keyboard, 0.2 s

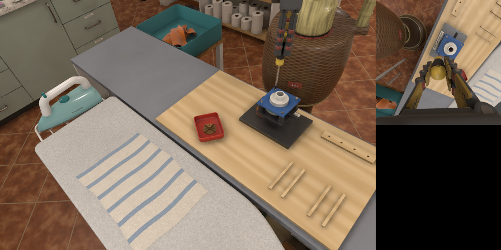R 226 460 686, 0 100 0, -27 0 -96, 31. Camera 747, -9 75 66, 99 12 0

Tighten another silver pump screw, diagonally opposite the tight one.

> s2 e25 x9
